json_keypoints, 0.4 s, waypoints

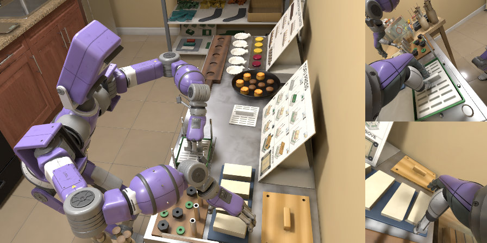R 641 -215 67, -1 0 -100, 99 -11 -1, 96, tips 15 -18 120, 21 111 121, 4 112 122, -12 112 119. L 462 82 41, -2 0 -100, -5 100 0, 3, tips 15 -37 124, 23 -54 126, 6 -55 125, -10 -43 55. Base. Camera 705 -759 936, -24 72 -65, 97 23 -10
{"right": {"points": [641.7, -215.1, 186.6, 583.5, -208.3, 67.0, 698.7, -221.4, 66.3], "thumb": [14.7, -17.6, 119.7], "index": [21.0, 111.4, 121.1], "middle": [4.0, 112.2, 122.1], "ring": [-12.5, 112.1, 118.6]}, "left": {"points": [464.5, 82.7, 161.1, 461.3, 93.5, 41.1, 462.5, 70.7, 41.2], "thumb": [15.1, -36.8, 124.4], "index": [23.5, -54.1, 125.7], "middle": [5.7, -55.0, 125.0], "ring": [-9.8, -42.9, 55.4]}, "base": [0.0, 0.0, 0.000]}

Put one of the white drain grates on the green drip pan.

{"right": {"points": [641.5, -215.2, 174.6, 583.4, -208.6, 54.8, 698.8, -221.1, 54.4], "thumb": [14.8, -17.5, 119.6], "index": [21.1, 111.7, 121.1], "middle": [4.0, 113.3, 121.4], "ring": [-12.6, 112.3, 119.0]}, "left": {"points": [463.2, 83.6, 161.4, 461.8, 92.6, 41.4, 462.8, 72.7, 41.5], "thumb": [15.1, -41.3, 122.9], "index": [23.0, -51.1, 124.7], "middle": [5.7, -52.5, 124.0], "ring": [-9.8, -42.5, 55.8]}, "base": [0.0, -0.1, 0.000]}
